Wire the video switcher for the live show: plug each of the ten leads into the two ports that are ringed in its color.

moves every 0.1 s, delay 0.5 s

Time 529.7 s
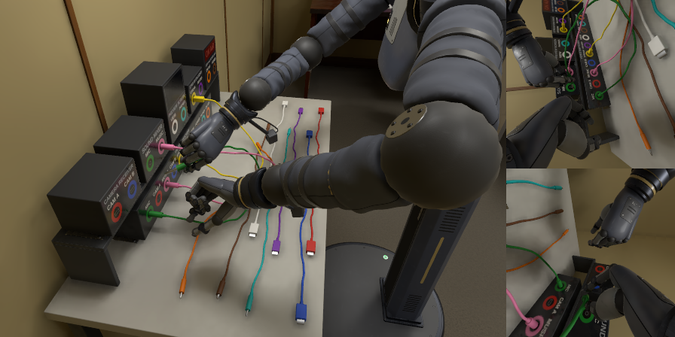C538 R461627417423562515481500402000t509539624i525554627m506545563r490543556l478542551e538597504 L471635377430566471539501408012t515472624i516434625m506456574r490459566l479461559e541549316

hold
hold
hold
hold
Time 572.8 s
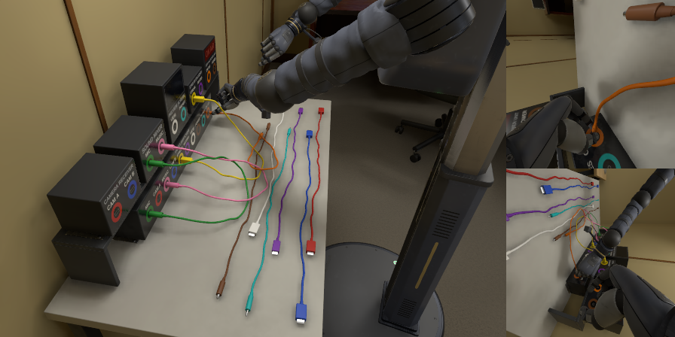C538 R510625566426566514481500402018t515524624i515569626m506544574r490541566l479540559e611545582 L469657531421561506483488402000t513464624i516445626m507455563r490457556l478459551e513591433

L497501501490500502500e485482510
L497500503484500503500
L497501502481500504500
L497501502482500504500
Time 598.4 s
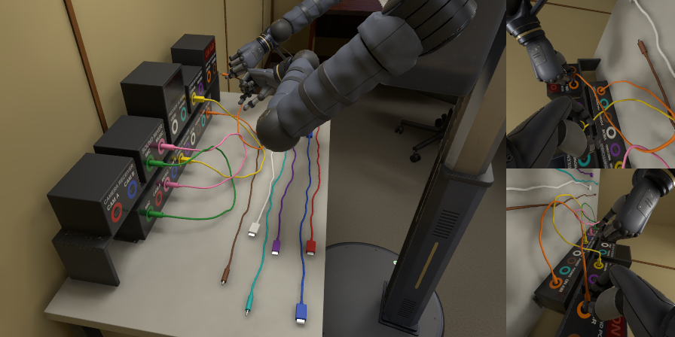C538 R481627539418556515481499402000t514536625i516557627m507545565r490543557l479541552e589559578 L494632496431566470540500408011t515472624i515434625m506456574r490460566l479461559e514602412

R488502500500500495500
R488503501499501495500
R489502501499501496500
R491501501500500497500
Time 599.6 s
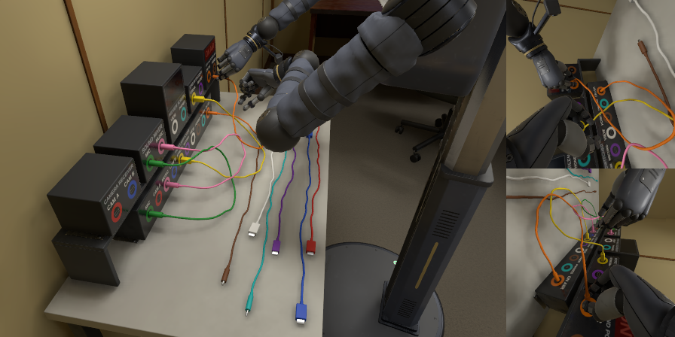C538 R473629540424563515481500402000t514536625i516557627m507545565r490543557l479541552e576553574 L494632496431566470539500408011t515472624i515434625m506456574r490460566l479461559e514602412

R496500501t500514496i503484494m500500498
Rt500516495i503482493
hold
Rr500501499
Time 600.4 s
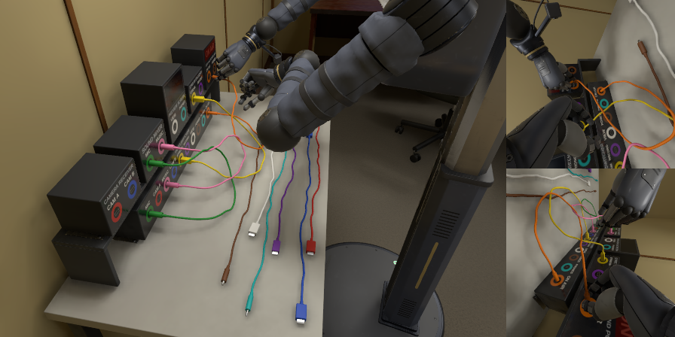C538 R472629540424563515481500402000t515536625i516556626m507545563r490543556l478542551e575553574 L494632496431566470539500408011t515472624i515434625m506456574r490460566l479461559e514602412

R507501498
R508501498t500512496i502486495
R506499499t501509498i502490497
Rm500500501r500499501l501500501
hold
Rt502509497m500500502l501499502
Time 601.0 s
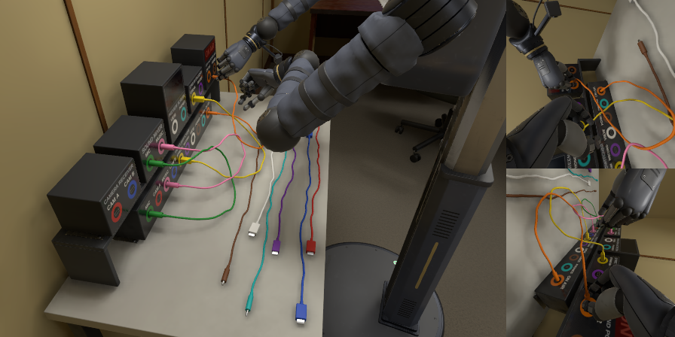C538 R473629540424563515480500402000t514536625i516556626m507545563r490544556l478542551e576553574 L494632496431566470540500408011t515472624i515434625m506456574r490460566l479461559e514602412

hold
R499500500500501499500
R498499500500503498500
R497499501499503498500
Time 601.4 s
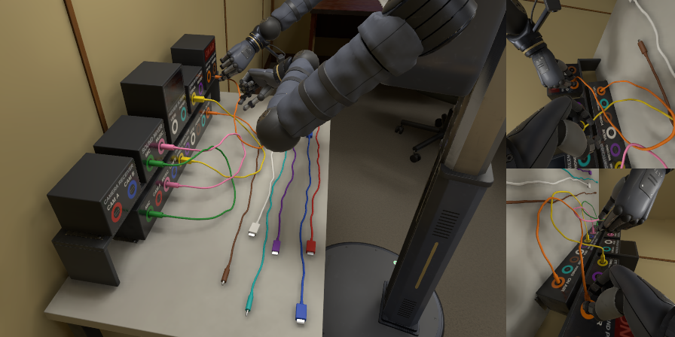C538 R475629540424563515481500402000t513535625i516556626m507545563r490543556l478542551e578553575 L494632496431566470540500408011t515472624i515434625m506456574r490460566l479461559e514602412

R496499501499502499500
R495500501500501499500
R495500500
R497499500
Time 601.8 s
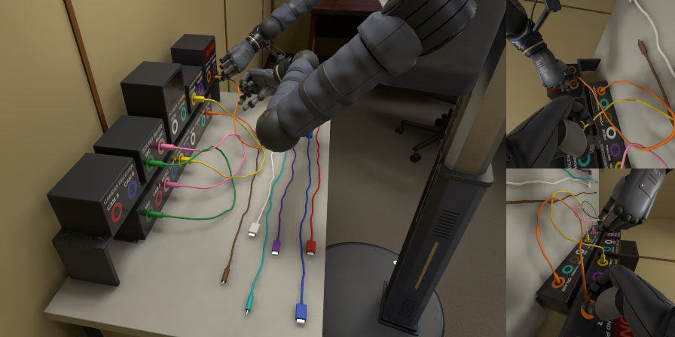C538 R475629540424564516480500402000t513535625i517556626m507545565r490542557l479541552e577553575 L494632496431566470539500408011t515472624i515434625m506456574r490460566l479461559e514602412

R498499500
R498499501
R498500501t502510497r499500501
R497500501t502511497i502488496m500500499r499500500
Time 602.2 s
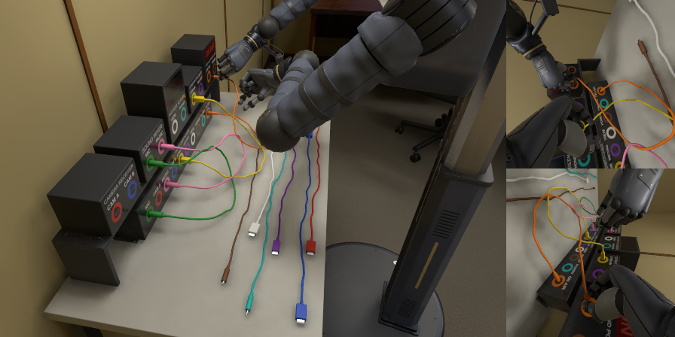C538 R473629540426565518477500403000t513535625i517556626m507545565r490542557l479541552e575552574 L494632496431566470539500408011t515472624i515434625m506456574r490460566l479461559e514602412

Rt502513496i502486495l500501499
R497500501t501514496i502485494m500500498r500501499
Rt501515495i502484493r500501499
Rt501517495i502483493l500500499
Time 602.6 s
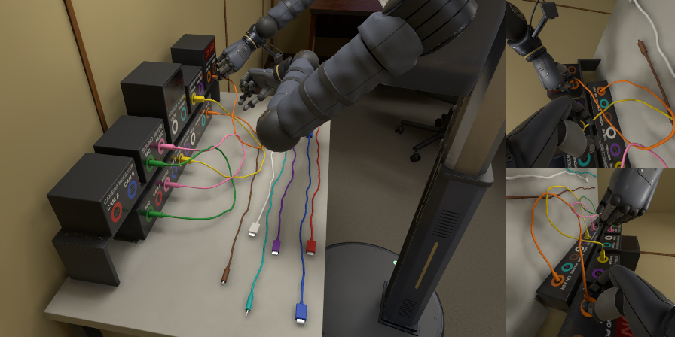C538 R473629540427566518477500403000t514535625i517556626m507545565r490542557l479541552e574551574 L494632496431566470539500408011t515472624i515434625m506456574r490460566l479461559e514602412

Rr500500499 L499500500
R498500501
R501500500
R504500499
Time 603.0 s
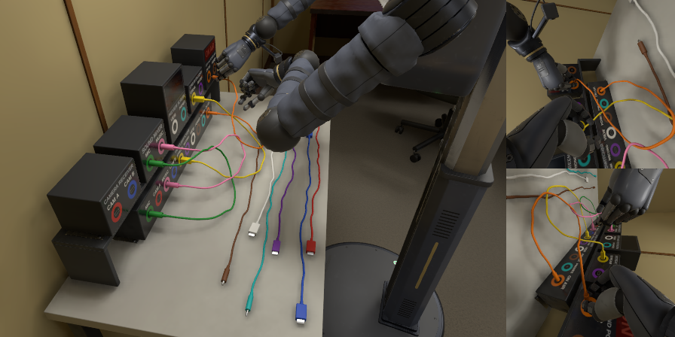C538 R472629540427566518477500403000t515535625i517556626m507545564r490543557l478542552e574551573 L494632496431566470539500408011t515472624i515434625m506456574r490460566l479461559e514602412

R506501498
R508501498t502512496i502487495
R506500499t502509498i501491497
Rm500500501r500500501l501500501
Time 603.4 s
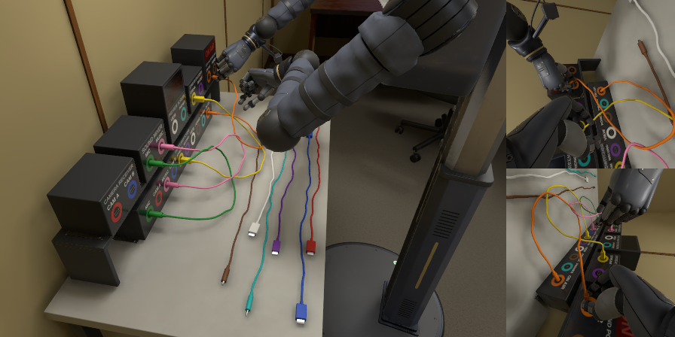C538 R472629540427566518477500403000t515536625i517556626m507545563r490543556l478542551e574551573 L494632496431566470539500408011t515472624i515434625m506456574r490460566l479461559e513602412

hold
Rm500500502r500499501
hold
R499499500
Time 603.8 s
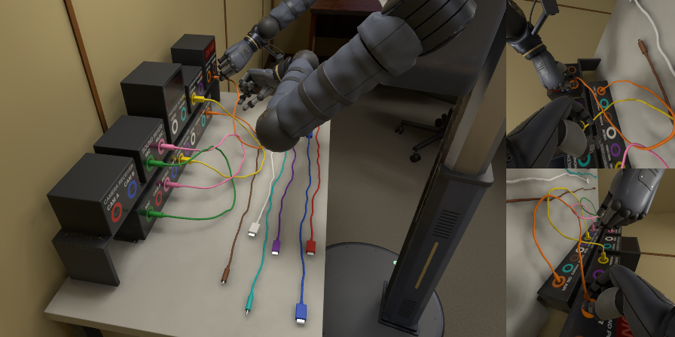C538 R474630540427566518477500403000t514536625i517556626m507545563r490543556l478542551e576552574 L494632496431566470540500408011t515472624i515434625m506456574r490460566l479461559e513602412

R498498500500501500500
R497498501
R496499501
R496500501
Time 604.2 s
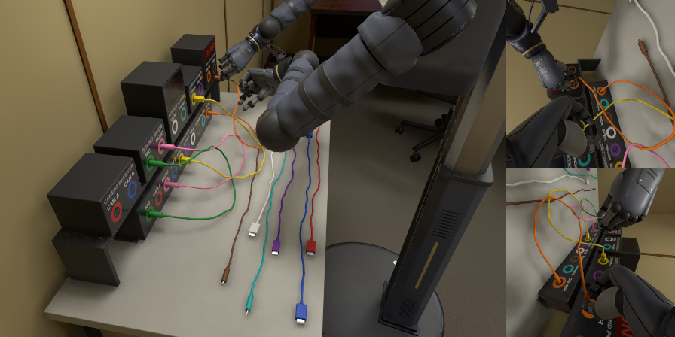C538 R475630540427566518477500403000t514535625i516556626m507545564r490542557l478542552e577552575 L494632496431566470540500408011t515472624i515434625m506456574r490460566l479461559e513602412

R496500501
R497500500
R498499500
R498499501
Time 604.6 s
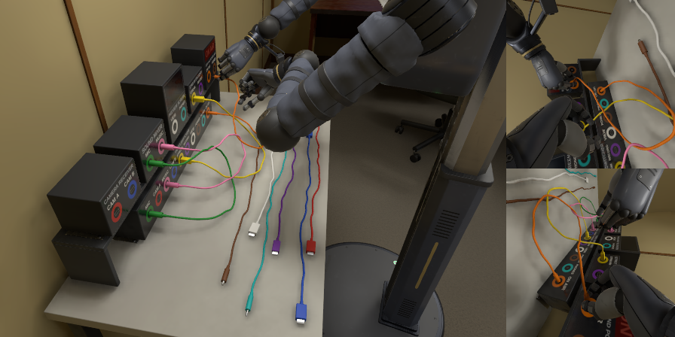C538 R474629540427566519476500403000t514535626i516556626m507545565r490542557l478541552e576551574 L494632496431566470539500408011t515472624i515434625m506456574r490460566l479461559e513602412

hold
R497500501t500510497i501490497
Rt500512496i502488496m500500499
Rt500513495i502486495r500501499
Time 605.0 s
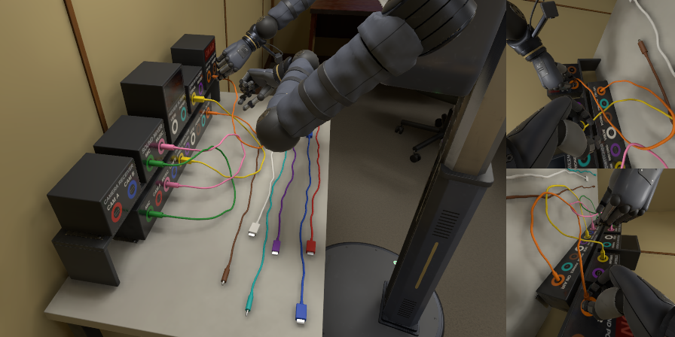C538 R473629540427566518476500403000t515535626i516556626m507545565r490542557l478541552e575551574 L494632496431566470539500408011t515472624i515434625m506456574r490460566l479461559e513602412

Rt500514495i503484494m500500498l500500499
Rt500515495i503483494
Rt500516495i503482493
hold
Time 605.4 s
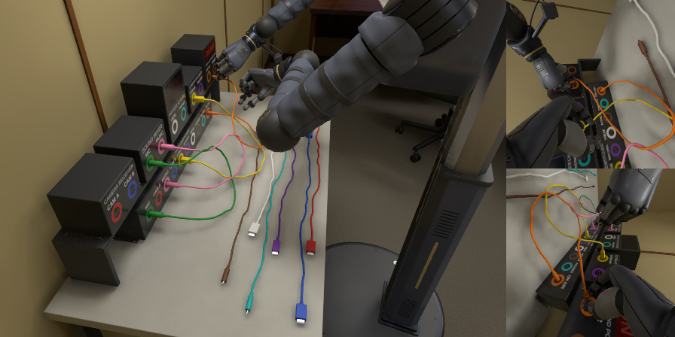C538 R472629540427566518476500403000t515536625i516557626m507545565r490542557l478541552e574551574 L494632496431566470539500408011t515472624i515434625m506456574r490460566l479461559e513602412

Rr500500499
R500500500
R502500499500500499500
R504500499
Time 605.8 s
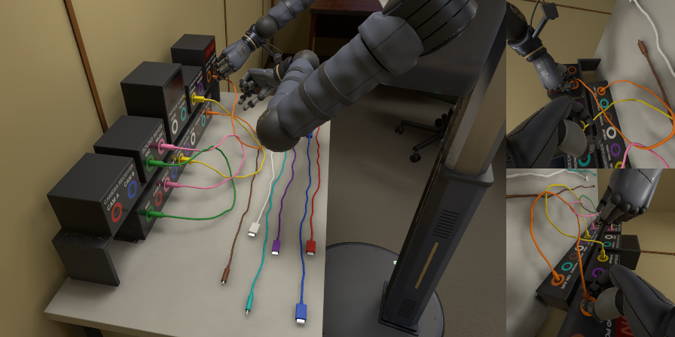C538 R472629540427566518476500403000t515536625i518556626m507545563r490543557l478541551e574551573 L494632496431566470539500408011t515472624i515434625m506456574r490460566l479461559e513602412

R505500499t502512496i500487495
R506500499t503508498i499491497
R506500498m500500501r500500501l500500501
R504500499
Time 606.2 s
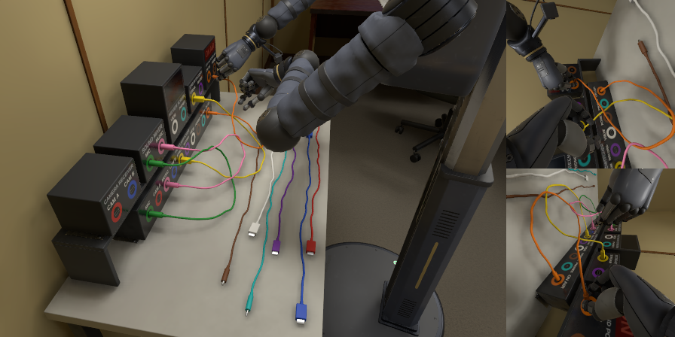C538 R472629540427566519476500403000t514536625i518556626m507545563r490543556l478541551e574551574 L494632496431566470539500408011t515472624i515434625m506456574r490460566l479461559e513602412

Rm500500502r500500502l501500501
hold
hold
R499499500500498500500
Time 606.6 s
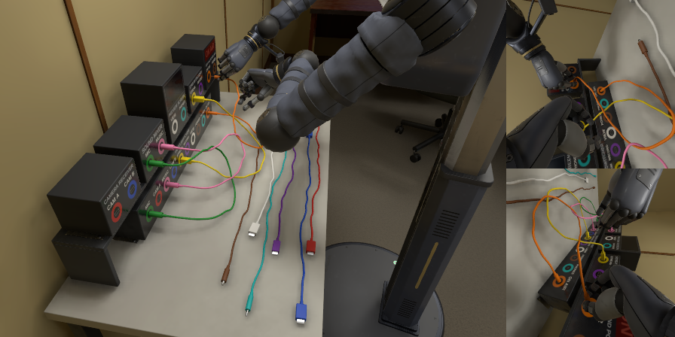C538 R475629540427566518476500403000t514536625i516556626m507545563r490543556l478541551e576551574 L494632496431566470540500408011t515472624i515434625m506456574r490460566l479461559e513602412

R498498500499497500500
R497498501499497500500
R496499501500497500500
R496499501
R496500501
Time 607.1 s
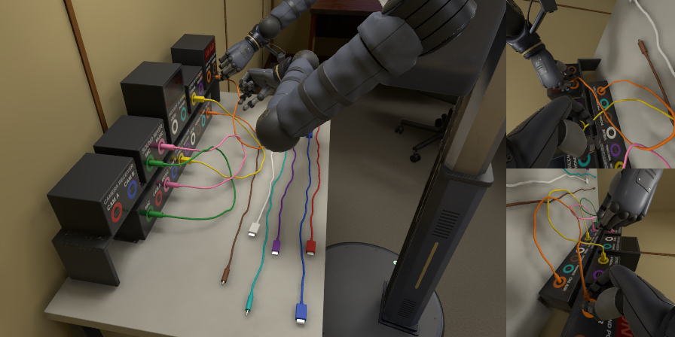C538 R475629540427566518476500403000t514535625i516557626m507545565r490543558l479541552e576551575 L494632496431566470540500408011t515472624i515434625m506456574r490460566l479461559e513602412

R497500501
R498500500
R498500500
hold
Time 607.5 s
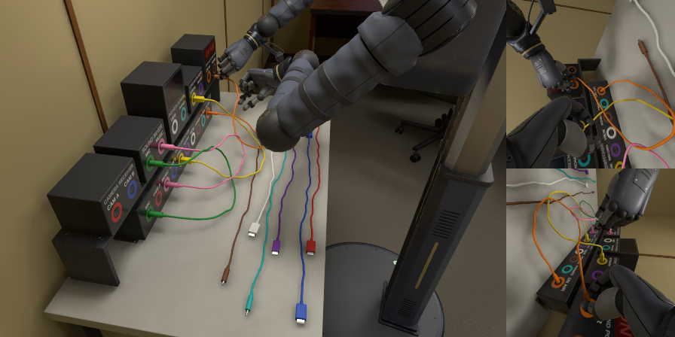C538 R474629540427566515479500402000t514535625i516557626m507545565r490543558l479541552e575550574 L494632496431566470539500408011t515472624i515434625m506456574r490460566l479461559e513602412

R498500501t500510497i502489496
R497500501t500511497i502488496m500500499r500500499
Rt500513496i502486495
Rt500514495i502485494m500500498l500500499
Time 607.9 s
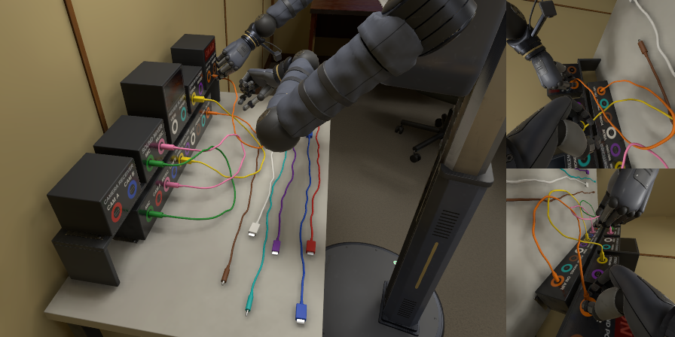C538 R473629540427566514481500402000t515535625i516557626m507545565r490543558l479541552e574550573 L494632496431566470539500408011t515472624i515434625m506456574r490460566l479461559e513602412

Rt500516495i503484494r499500499
Rt500517494i503482493
R498499501499500500500t500519493i503480492
R498499501496500501500t500522492i503478490
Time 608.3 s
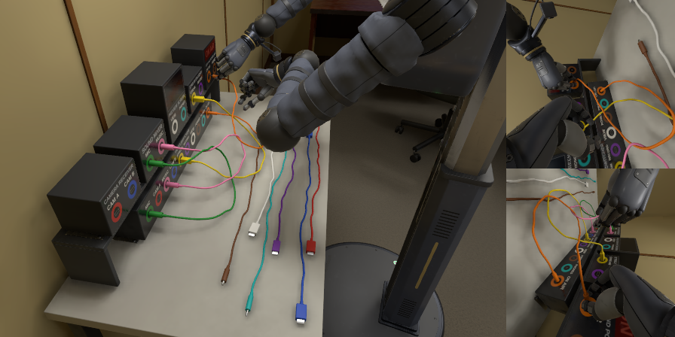C538 R472629540427566514481500402000t515535625i516556626m507545565r490543558l479541552e573550573 L494632496431566470539500408011t515472624i515434625m506456574r490460566l479461559e513602412

R497500501495500501500i504477490
R496500500502500500500
R496499499510500498500t501521492r500501499
R495498499507500499500
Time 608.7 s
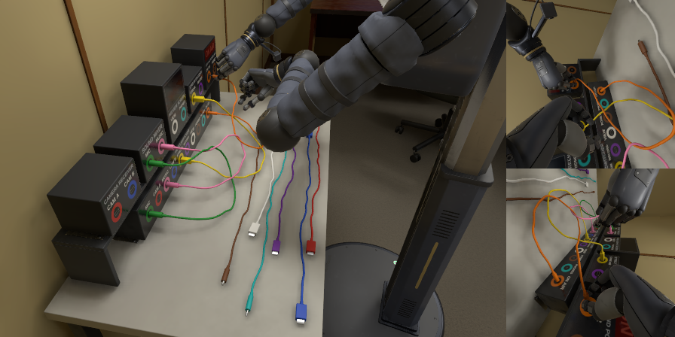C538 R472629540427566514481500402000t515536625i517556626m507545563r490543557l478541551e573550573 L494632496431566470539500408011t515472624i515434625m506456574r490460566l479461559e513602412

R495499501498500501500
R495500503
hold
hold
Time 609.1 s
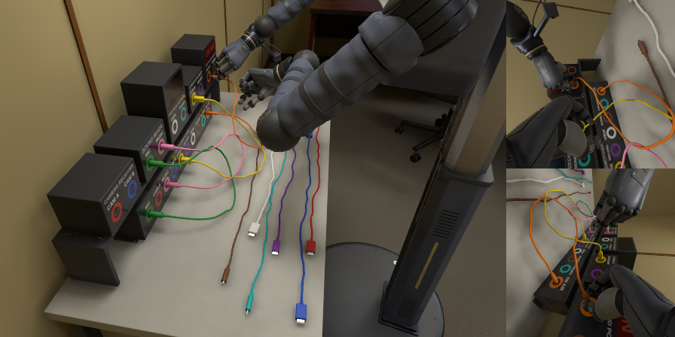C538 R472629540427567513481497402000t514537625i518556626m507545563r489543557l478541551e574551573 L494632497431566470539500408011t515472624i515434625m506456574r490460566l479461559e513602412

hold
R498499500 L498500500500501501500
R501499500500500500500t501519493i502479491 L498499501500504502500
R502500500t501518494i502480492 L498498503500508504500
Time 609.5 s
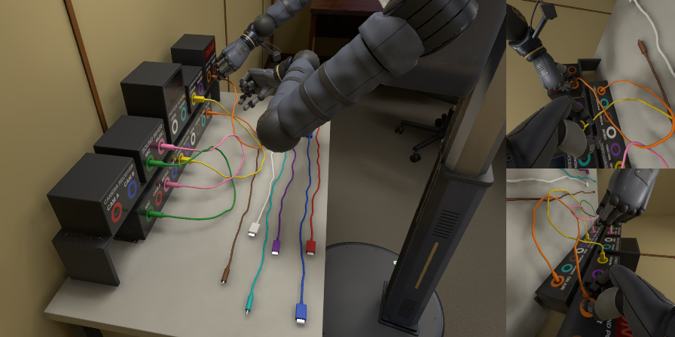C538 R472629540427567514481500402000t515536625i518556626m507545563r490543556l478541551e573550573 L494632496431566471539500408011t515472624i515434625m506456574r490460566l479461559e513602412

R503501499i502481492 L497496504501511506500
R504500499t502512496i501486495 L496495504501514507500
R504499499t503508498i501490497 L496494505501516508500
Rm500500501r500499501 L496493506501517508500
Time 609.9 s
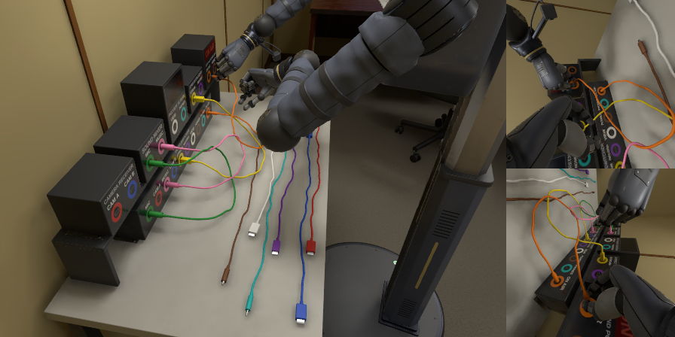C538 R472629540427567514481500402000t515536625i518556626m507545563r490543556l478541551e573550573 L494631496430565471539501408011t515472624i515434625m506456574r490460566l479461559e513602411

Rl500500501 L496494506501517508500e485487484
Rt501509497 L494495505501517509500e485485484
L494494505501517509500
L494494505501517508500
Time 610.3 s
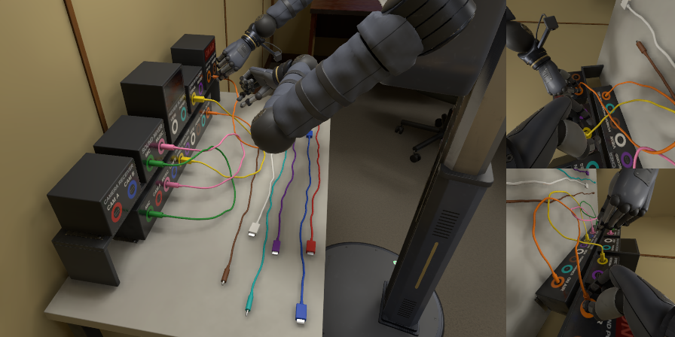C538 R473629540427567514481500402000t513536625i517556626m507545563r490543556l478541551e574550574 L492630498422560483524504403011t515472624i515434625m506456574r490460566l479461559e510600407

L495494505501517508500
Rm500500501r500500501l501500501 L495494505501517508500
L494494506501517508500
L493495506501517508500
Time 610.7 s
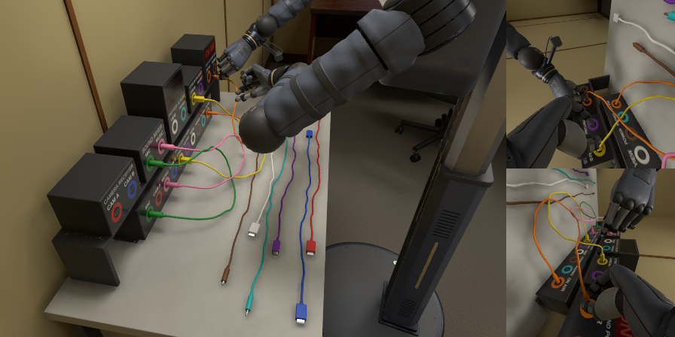C538 R474629540427567514481500402000t515535625i517556626m507545564r490542557l478541552e574550574 L490627502413549505498506400011t515472624i515434625m506456574r490460566l479461559e504595401

L493495505501517508500e492487489
L494495505501515508500e494489491
L494495504501512507500e496493493
L497496503501509504500
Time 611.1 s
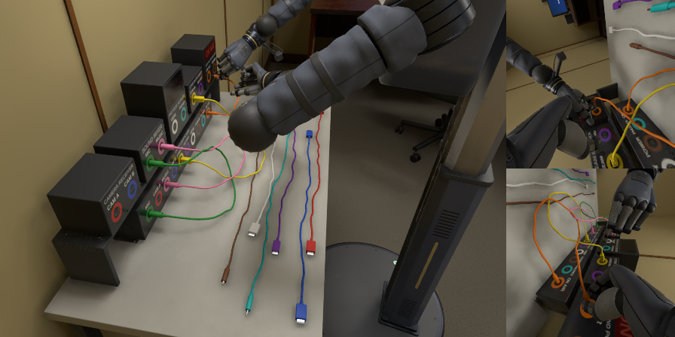C538 R474629540427567514481500402000t515535625i517556626m507545564r490542557l478541552e574550574 L488624505412537528472506404011t515472624i515434625m506456574r490460566l479461559e500589394

L498498502500506502500
L499499501500503501500
hold
hold
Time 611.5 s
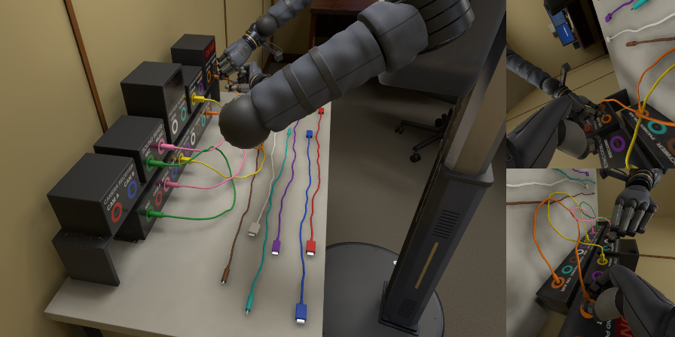C538 R474629540427567514481500402000t515535625i517556626m507545565r490542558l478541553e574550574 L485621508417526549450502414011t515472624i515434625m506456574r490460566l479461559e497584389

hold
R499500500499499497500
R499500500498499493500
R497499501499500493500
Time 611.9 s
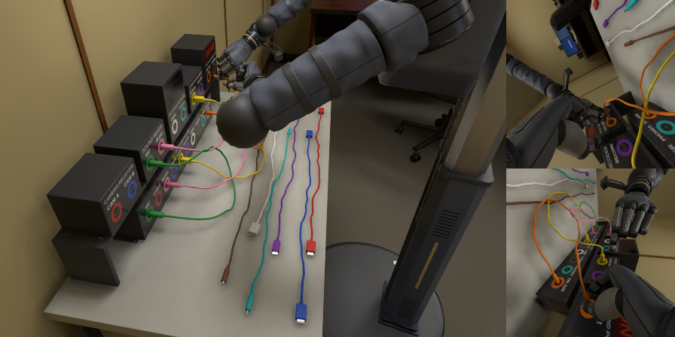C538 R474629540427567514481500402000t515535625i517556626m507545565r490542558l478541553e574550574 L484620510421523557442500419011t515472624i515434625m506456574r490460566l479461559e496583388

R497499501499500494500
R497500500
R498500501500500498500
R499500500
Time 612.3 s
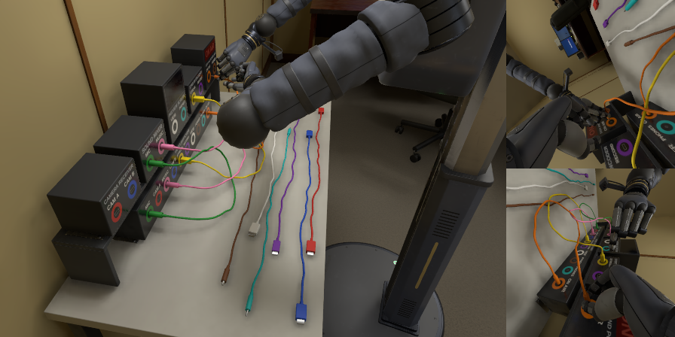C538 R474629540429569513482499402000t515535625i517556626m507545565r490542558l478541553e573549573 L484620510421522557442500419011t515472624i515434625m506456574r490460566l479461559e496583388

R498499500
R498500500
hold
R498499501
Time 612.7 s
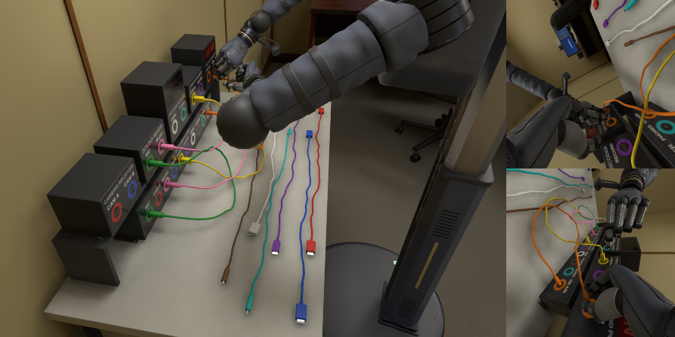C538 R473629540434574512482499402000t515535625i517556626m507545565r490542558l478541553e569545571 L484620510421522557442500419011t515472624i515434625m506456574r490460566l479461559e496583388

R497499501t500510498i501488496
Rt500511497i502486495m500500499r500500499l500500499
Rt500513496i502485494r500500498
Rt500515495i503484493
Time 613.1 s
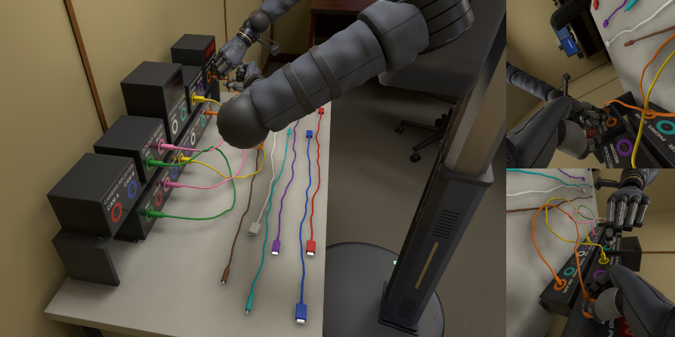C538 R472629540435575512482500402000t515535625i517556626m507545565r490542558l478541553e567544571 L484620510421522557442500419011t515472624i515434625m506456574r490460566l479461559e496583388

Rt500516494i503483493m500500499r500501499l500500499
R498500501t500517494i503482493
R501501499t501512496i501487495
R503500499499499500500t500508498i499490497
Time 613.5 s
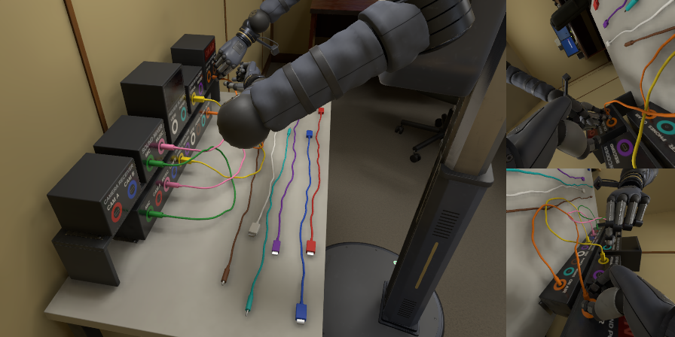C538 R472629540435575512482500402000t515535625i516556626m507545564r490542558l478541552e567544570 L484620510421522557442500419011t515472624i515434625m506456574r490460566l479461559e496583388

R504499499499496499500m500500501r500499500l501500501
R504499501500493498500r500499501
R503499501500492498500
R502500501500494498500
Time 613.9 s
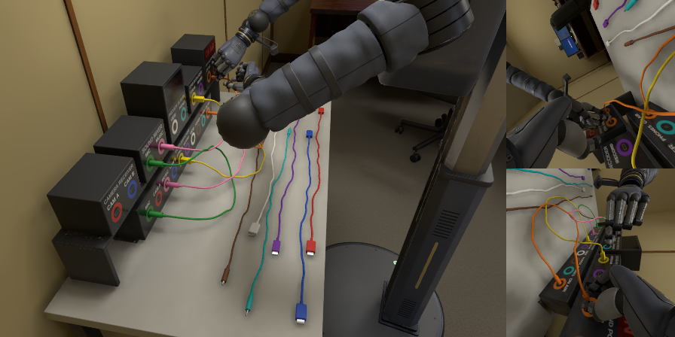C538 R471629540435575512482500402000t514536625i518556626m507545563r490543556l478541551e567544570 L484620510421522557442500419011t515472624i515434625m506456574r490460566l479461559e496583388

R500500500500496499500
R498500501
R498500500
R498499500
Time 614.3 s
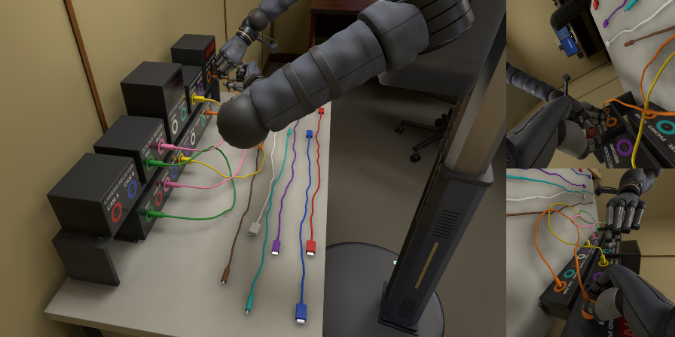C538 R473629540435576507488499401001t514535625i516556626m507545564r490542557l478541552e567544570 L484620510421522557442500419011t515472624i515434625m506456574r490460566l479461559e496583388

R498499500
R498500501
R498500501
R498500500
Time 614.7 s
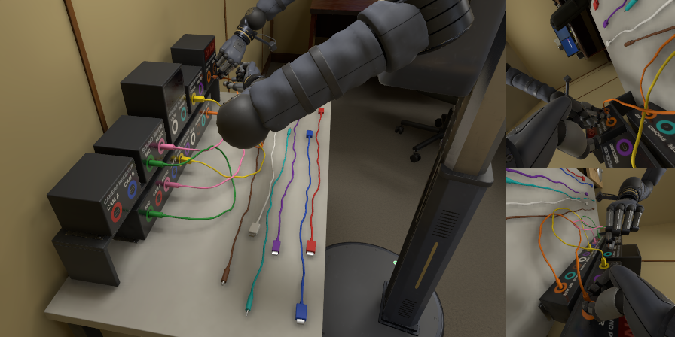C538 R473629540436576504493499400001t514535625i516556626m507545564r490542557l478541552e565543569 L484620510421522557442500419011t515472624i515434625m506456574r490460566l479461559e496583388

R498500500
R498500500
Rt501511497i502489496m500500501
Rt500512496i502487495m499500500
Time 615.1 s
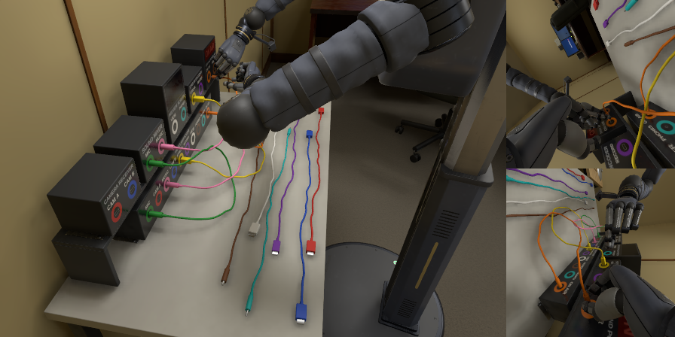C538 R472629541436577504493499400001t514535625i516556626m507545564r490542557l478541552e565544569 L484620510421522557442500419011t515472624i515434625m506456574r490460566l479461559e496583388

Rt501514496i503486495m500500499r500501499
Rt501515495i503485494l500500499
Rt501519494i503481492
R497499501
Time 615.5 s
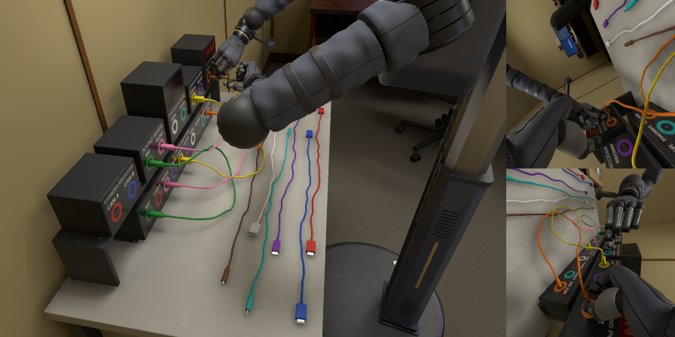C538 R472629541436577504493499400001t514535625i516556626m507545564r490542557l478541552e564544569 L484620510421522557442500419011t515472624i515434625m506456574r490460566l479461559e496583388

R495499501t501522492i504478490
R495499502496499501500i504477490m500500499r500500499
R495499503491499502500
R495500504488499503500
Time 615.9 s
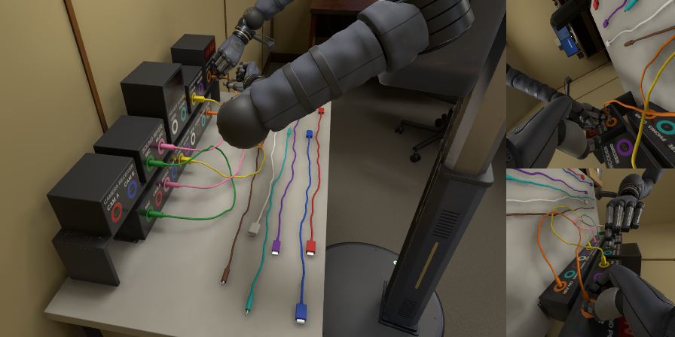C538 R471629541436577504493499400000t515535625i517556626m507545563r490543557l478541551e564544569 L484620510421522557442500419011t515472624i515434625m506456574r490460566l479461559e496583388

R496501503488499503500
R497500501498500501500
R497499499510500498500
R496498497517500497500
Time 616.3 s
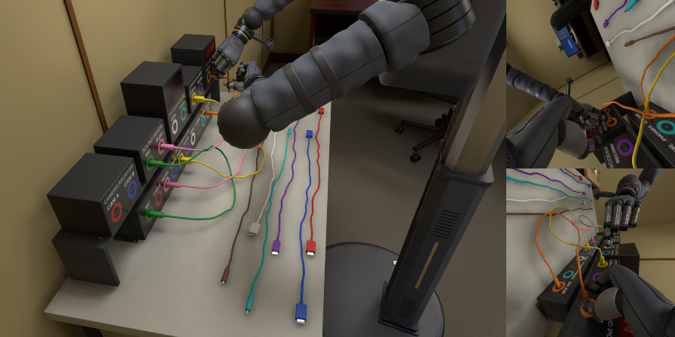C538 R471628541435576500494495400000t516536625i517555626m507545563r490543556l478541551e564545568 L484620510421522557442500419011t515472624i515434625m506456574r490460566l479461559e496583388

R496499497519500497500
R496499497518500497500
R496500498514500497500e488481491
R496500500503500500500e500503501
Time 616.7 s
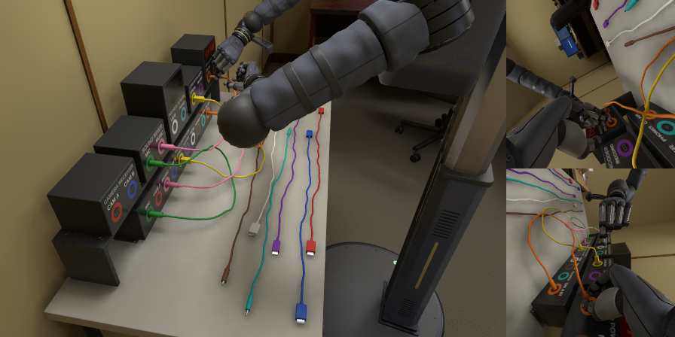C538 R470629542434575494495487401000t515536625i518556626m507545562r490543556l478541551e565551568 L484620510421522557442500419011t515472624i515434625m506456574r490460566l479461559e496583388

R496500502491500502500e512523508
R497500505484500503500e515531509
R497500506482500504500e510530505
R497501505482500504500e509529502
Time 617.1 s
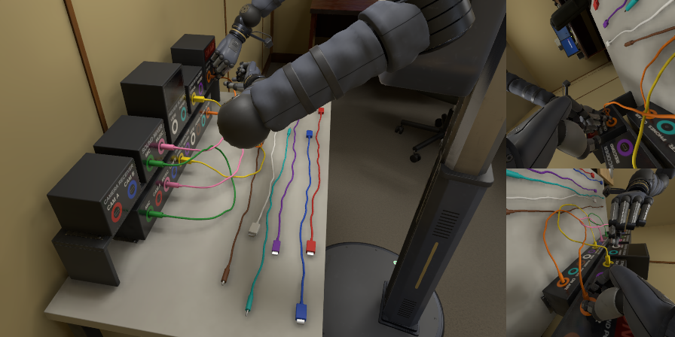C538 R470628541438577513495512401000t516536625i518556626m507545562r490543556l478541551e561540566 L484620510421522557442500419011t515472624i515434625m506456574r490460566l479461559e496583388

R496500503486500503500
R496500502497500501500
R496499500507500500500
R495499499512500499500
